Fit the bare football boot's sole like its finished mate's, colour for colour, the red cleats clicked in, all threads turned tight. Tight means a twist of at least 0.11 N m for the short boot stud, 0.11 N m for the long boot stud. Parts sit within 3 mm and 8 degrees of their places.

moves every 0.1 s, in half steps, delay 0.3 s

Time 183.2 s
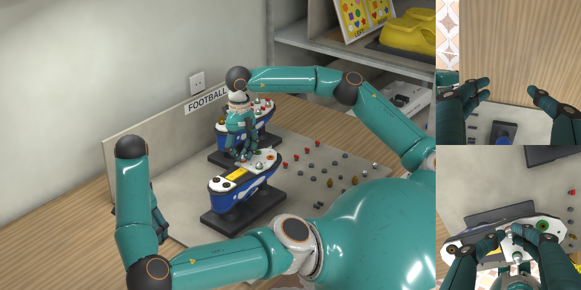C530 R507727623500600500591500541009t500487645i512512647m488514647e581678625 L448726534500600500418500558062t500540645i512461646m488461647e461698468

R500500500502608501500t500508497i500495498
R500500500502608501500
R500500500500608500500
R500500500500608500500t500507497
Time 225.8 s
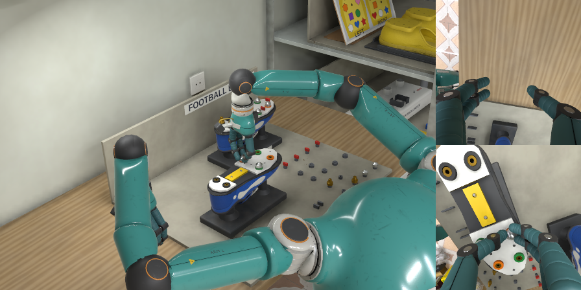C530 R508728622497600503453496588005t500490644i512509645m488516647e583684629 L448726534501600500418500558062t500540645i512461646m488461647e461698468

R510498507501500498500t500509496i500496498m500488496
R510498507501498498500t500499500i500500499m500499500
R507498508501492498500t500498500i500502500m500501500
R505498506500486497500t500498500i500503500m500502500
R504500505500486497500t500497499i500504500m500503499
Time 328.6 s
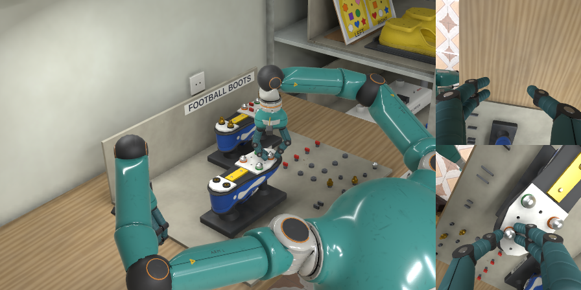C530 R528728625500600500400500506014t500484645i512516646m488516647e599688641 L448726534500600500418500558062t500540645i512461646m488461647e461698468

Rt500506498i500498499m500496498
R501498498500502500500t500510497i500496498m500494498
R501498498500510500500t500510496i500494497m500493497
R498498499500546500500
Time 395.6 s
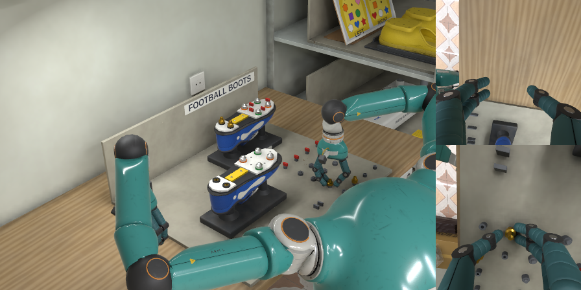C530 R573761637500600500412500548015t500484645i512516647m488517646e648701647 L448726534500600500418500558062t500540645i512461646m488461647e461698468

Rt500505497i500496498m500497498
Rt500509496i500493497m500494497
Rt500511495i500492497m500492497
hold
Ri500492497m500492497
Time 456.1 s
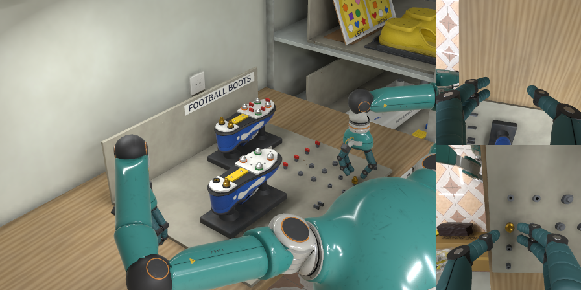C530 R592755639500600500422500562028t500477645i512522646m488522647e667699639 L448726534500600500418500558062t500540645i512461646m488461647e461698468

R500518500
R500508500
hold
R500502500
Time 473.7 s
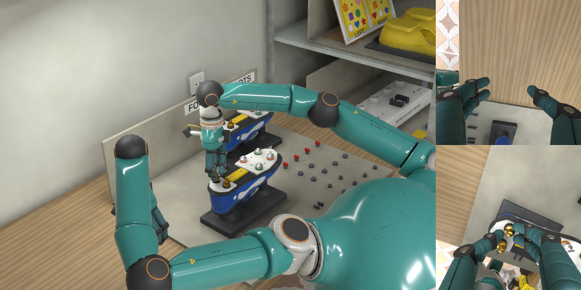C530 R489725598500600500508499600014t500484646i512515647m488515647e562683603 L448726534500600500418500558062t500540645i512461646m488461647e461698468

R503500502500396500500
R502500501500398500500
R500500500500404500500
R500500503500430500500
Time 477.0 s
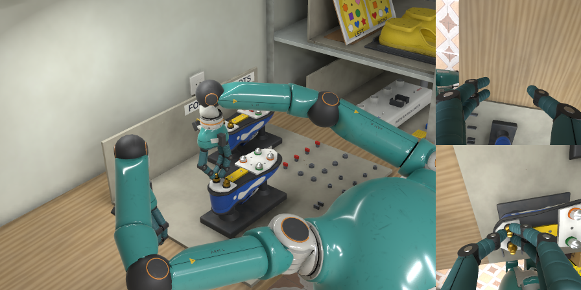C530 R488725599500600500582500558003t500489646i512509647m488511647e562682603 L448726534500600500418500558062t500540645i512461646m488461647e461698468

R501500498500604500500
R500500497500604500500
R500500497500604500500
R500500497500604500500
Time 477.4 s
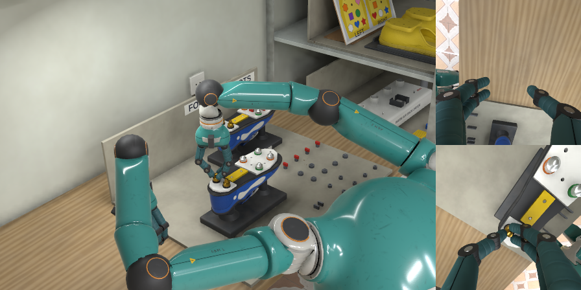C530 R488725599500600500596500474003t500490646i512509647m488510647e562680601 L448726534500600500418500558062t500540645i512461646m488461647e461698468

R501500496502604501500
R501500496502604501500
R500500497500604500500
R500500497500604500500e501488488
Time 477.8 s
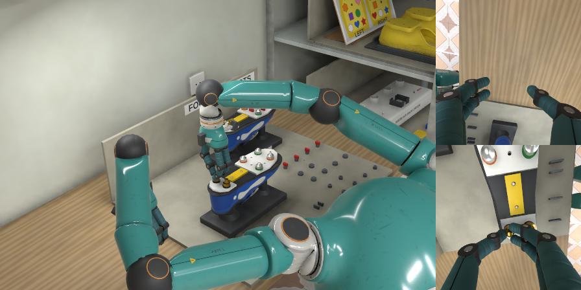C530 R489725599500600500550500413003t500489646i512509647m488510647e563678601 L448726534500600500418500558062t500540645i512461646m488461647e461698468

R500500497500602500500
R501500496500604500500
R501500496500604500500
R500500497500596500500
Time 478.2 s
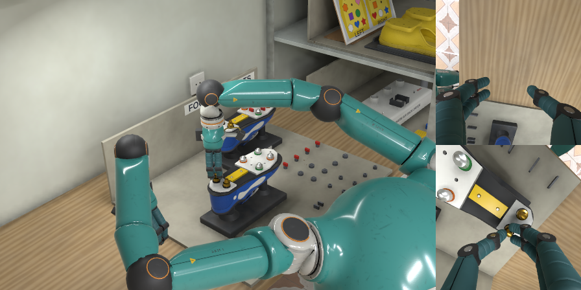C530 R489725599500600500475500403003t500489646i512509647m488510647e563676599 L448726534500600500418500558062t500540645i512461646m488461647e461698468

R500500497500560500500
R500500497500522500500
R500500497500504500500
hold
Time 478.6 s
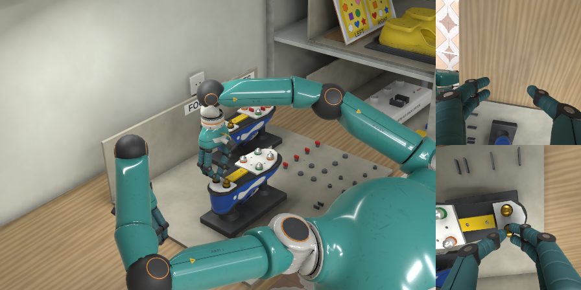C530 R489725599500600500421500439003t500489646i512509647m488510647e564675598 L448726534500600500418500558062t500540645i512461646m488461647e461698468

hold
Rt500506498i500497499m500495499
R500500497500490500500t500502499i500499499m500498499
R498500499500454500500t500499500i500501500m500501500
R500500500499418502500t500498500i500503500m500503500
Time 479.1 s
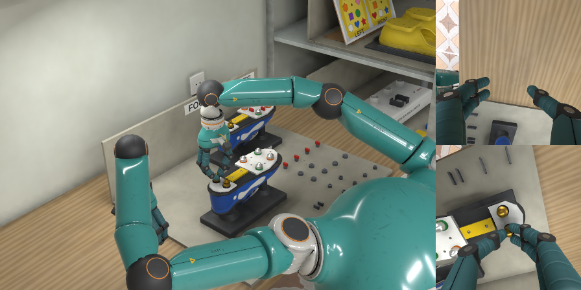C530 R489725599500600500415500448003t500489646i512508647m488510647e564674598 L448726534500600500418500558062t500540645i512461646m488461647e461698468

R499502502499400502500t500497500i500505501m500504500
R498502503500396500500t500496499i500505500m500505500
R497502500500396497500
R497500500500398500500t500499500i500503500m500502500
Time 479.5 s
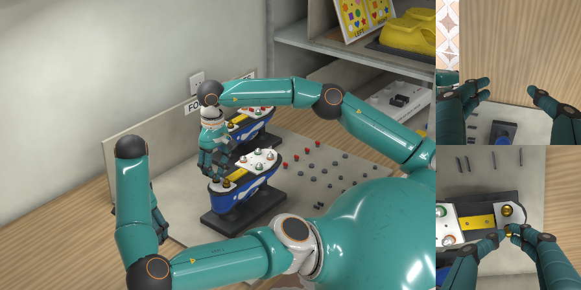C530 R489725599500600500435500424006t500487646i512509646m488511647e564675599 L448726534500600500418500558062t500540645i512461646m488461647e461698468

R497500500500398500500
R500500500500398500500
R498500499500398500500
R497498500500398500500
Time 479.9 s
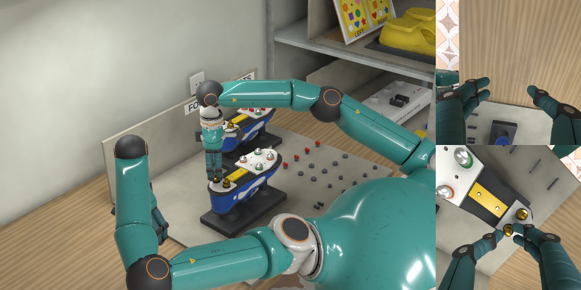C530 R489725599500600500516500401014t500483646i512514647m488515647e563678601 L448726534500600500418500558062t500540645i512461646m488461647e461698468

R498500499498396499500
R500500497498398499500
R500500497500398500500
R500500497500398500500
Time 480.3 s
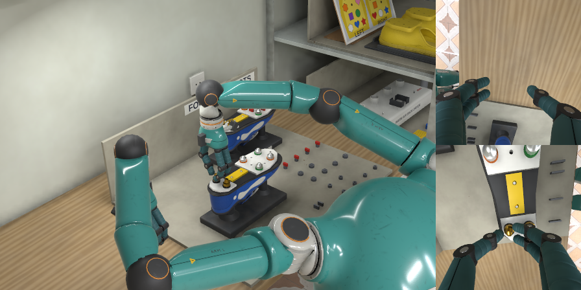C530 R488725599500600500574500433014t500484646i512515647m488515647e562679601 L448726534500600500418500558062t500540645i512461646m488461647e461698468

R501500498500396500500e502500501
R501502498499396502500
R501500498500398500500
R500500500500398500500
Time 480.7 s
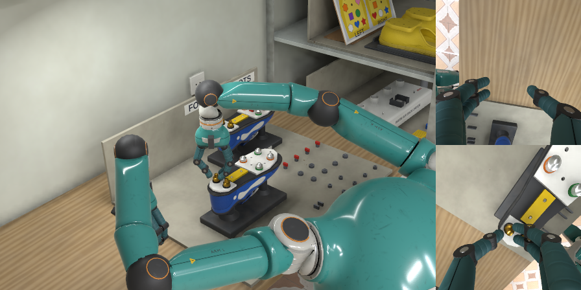C530 R488725598500600500599500513014t500484646i512515647m488515647e562681602 L448726534500600500418500558062t500540645i512461646m488461647e461698468

R501500498498398499500
R501500498498398499500
R503500500500398500500
R503500500500398500500
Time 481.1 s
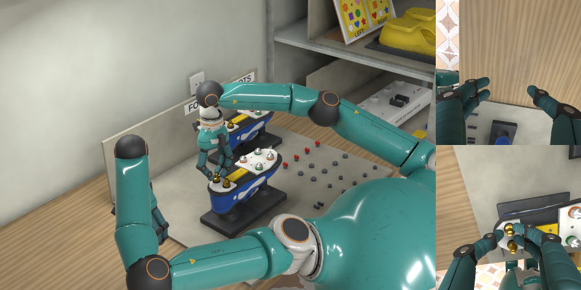C530 R489725598500600500562500579014t500484646i512515647m488515647e562682603 L448726534500600500418500558062t500540645i512461646m488461647e461698468

R502500501500396500500
R502500501498398499500
R502500501498398499500
R502500501500398500500
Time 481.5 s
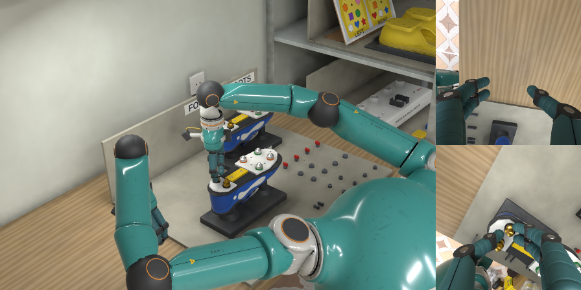C530 R489725598500600500499500600014t500484646i512515647m488515647e562683604 L448726534500600500418500558062t500540645i512461646m488461647e461698468

R502500501500398500500
R500500503498402499500
R499500502498430499500
R500500500500462500500
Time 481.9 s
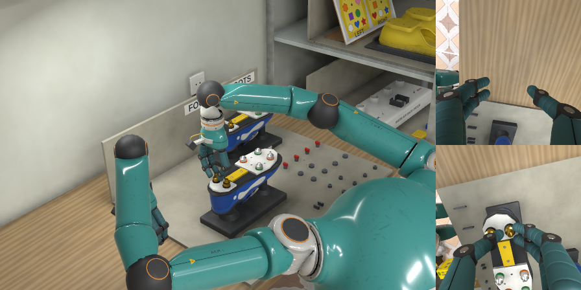C530 R489725598500600500423500564014t500484646i512515647m488515647e562685605 L448726534500600500418500558062t500540645i512461646m488461647e461698468

R500500500500484500500
hold
hold
hold
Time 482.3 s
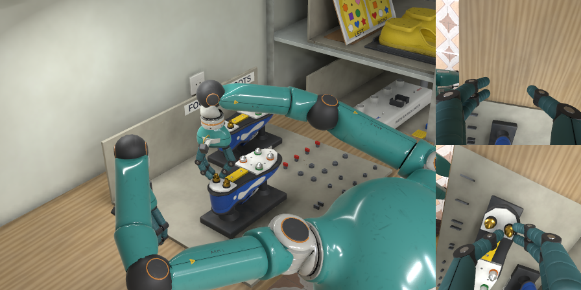C530 R489725598500600500403500525014t500484646i512515647m488515647e561685605 L448726534500600500418500558062t500540645i512461646m488461647e461698468

Rt500506500i500495500m500494500
hold
R500500500500502500500t500506500i500495500m500494500
Rt500501500i500495500m500494500
Rt500500499i500495500m500499499
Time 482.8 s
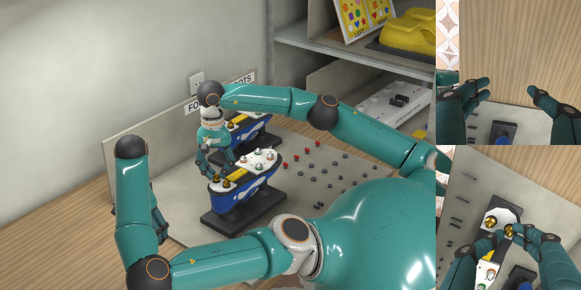C530 R489725598500600500403500524007t500488646i512512647m488512647e561685605 L448726534500600500418500558062t500540645i512461646m488461647e461698468

R500502500500502500500i500495500m500499499
Rt500507498i500498499m500495498
R502500501500508500500t500508498m500494498
R500500500500544500500i500498498
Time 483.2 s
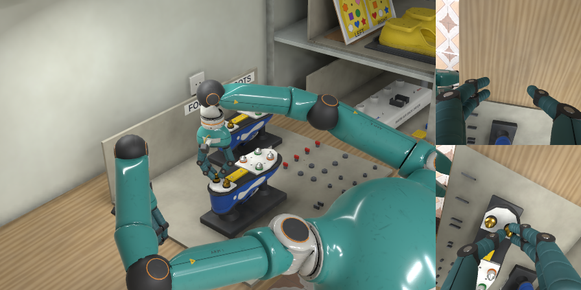C530 R489725598500600500403500526005t500487646i512508647m488510647e561685605 L448726534500600500418500558062t500540645i512461646m488461647e461698468

R500502500502582501500t500505498i500497498
R500502500502600501500m500493498e503488500
R500500500500604500500t500505498i500496498
R500500500500606500500t500506498m500492497
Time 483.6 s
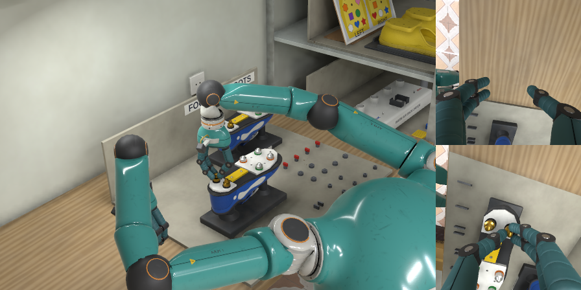C530 R489725598500600500416500555003t500489646i512509647m488511648e562685605 L448726534500600500418500558062t500540645i512461646m488461647e461698468

R500502500500604500500i500495498
R500500500500604500500
R500500500500604500500t500507497
R500500500500604500500
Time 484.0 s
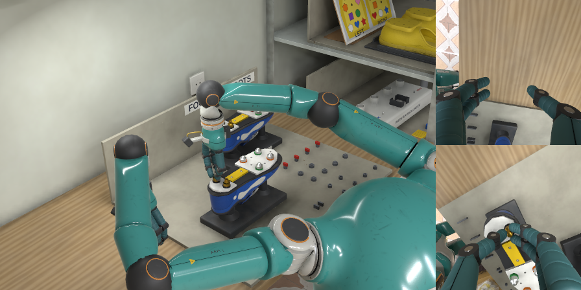C530 R489725598500600500479500598003t500490646i512509647m488511648e562683604 L448726534500600500418500558062t500540645i512461646m488461647e461698468

R500500500500604500500
R500500500500604500500
R500500500500602500500
R500500500500602500500
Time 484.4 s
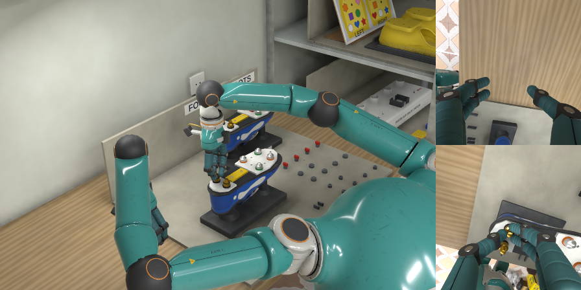C530 R488725598500600500554500584003t500490646i512509647m488510648e562682603 L448726534500600500418500558062t500540645i512461646m488461647e461698468

R501500498500604500500
R501500498500604500500e502488494
R501500498500604500500
R501500498500604500500
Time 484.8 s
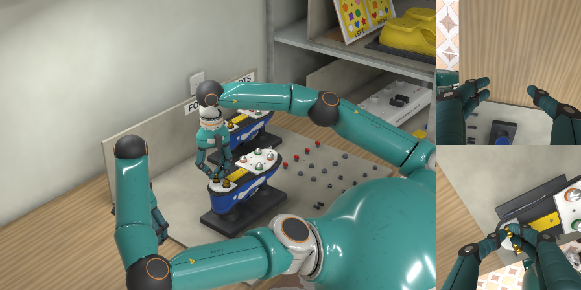C530 R488725599500600500595500532003t500490646i512509647m488510648e562682603 L448726534500600500418500558062t500540645i512461646m488461647e461698468

R501500498500604500500
R501500498500604500500
R501500498500604500500
R500500497500604500500
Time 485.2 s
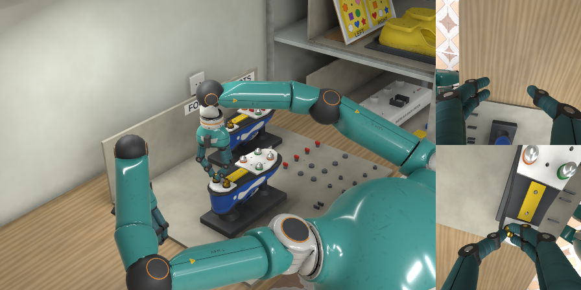C530 R489725599500600500585500448003t500489646i512509647m488510648e563679602 L448726534500600500418500558062t500540645i512461646m488461647e461698468

R500500497500604500500
R500500497500604500500
R500500497500604500500
R500500497500604500500
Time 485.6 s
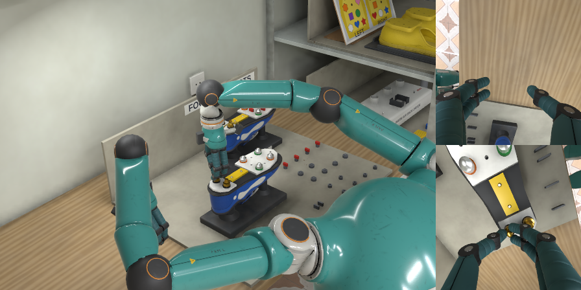C530 R489725599500600500523500403003t500489646i512509647m488510648e563678601 L448726534500600500418500558062t500540645i512461646m488461647e461698468

R500500497500604500500e503486490
R500500497502604501500
R500500497502596501500t500506498
R500500497500560500500t500507497
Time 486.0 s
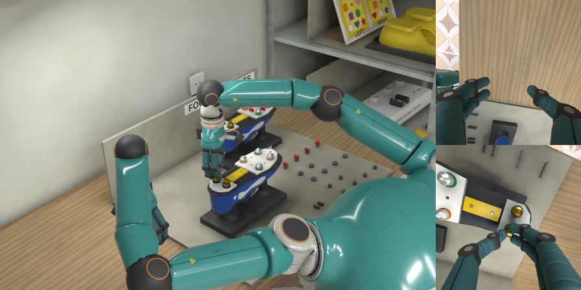C530 R489725599500600500448500415003t500489646i512508647m488510647e564676599 L448726534500600500418500558062t500540645i512461646m488461647e461698468

R498500499500522500500t500505498i500497498m500494498
Rt500506498
hold
Rt500505498m500495498
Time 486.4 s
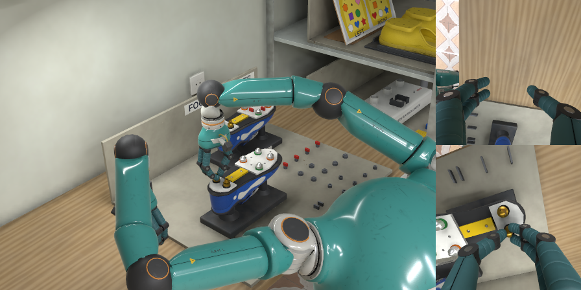C530 R489725599500600500416500446003t500489646i512508647m488510647e564674598 L448726534500600500418500558062t500540645i512461646m488461647e461698468

Rt500502499i500499500m500499499
R500502500500492500500t500499500i500501500m500501500
R500500500499464502500t500498500i500503500m500503500
R499500502496434502500t500497500i500504500m500504500
R498500503496420502500t500496500i500505501m500505500
R498500503496418502500t500492499i500508501m500508500
